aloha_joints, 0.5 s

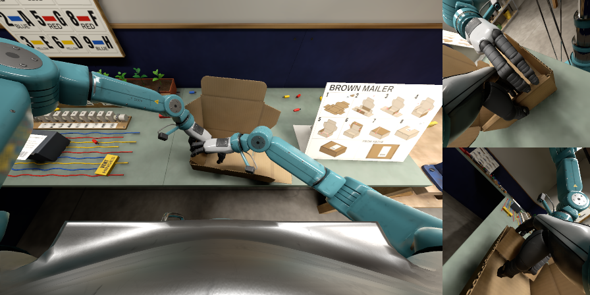R joints 31 23 -54 102 68 -47 -37, 368 56 69, 7 39 -92, 12 91 39, 91, tips 15 -5 124, 22 101 125, 4 102 124. L joints 95 23 -131 87 -46 32 113, 422 84 43, 1 12 -99, 17 98 12, 36, tips 16 -20 124, 21 -70 125, 4 -72 125. Torso joints 472. Base. Head 0 57. Camera 94 0 565, 54 0 -84, 0 -100 0
[1.666, 0.395, -2.282, 1.514, -0.812, 0.567, 1.970, 0.38, 0.016, -0.020, 0.124, 0.021, -0.070, 0.125, 0.004, -0.072, 0.125, 0.537, 0.399, -0.942, 1.785, 1.187, -0.825, -0.649, 0.95, 0.015, -0.005, 0.124, 0.022, 0.101, 0.125, 0.004, 0.102, 0.124, 0.472, 0.000, 0.000, 0.000, 0.001, 0.999]

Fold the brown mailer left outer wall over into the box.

[1.668, 0.391, -2.284, 1.509, -0.811, 0.569, 1.974, 0.22, 0.017, -0.029, 0.123, 0.021, -0.066, 0.125, 0.004, -0.069, 0.124, 0.528, 0.399, -0.952, 1.750, 1.193, -0.819, -0.678, 0.81, 0.015, -0.005, 0.125, 0.021, 0.095, 0.126, 0.005, 0.093, 0.126, 0.472, 0.000, 0.000, 0.000, 0.001, 0.999]
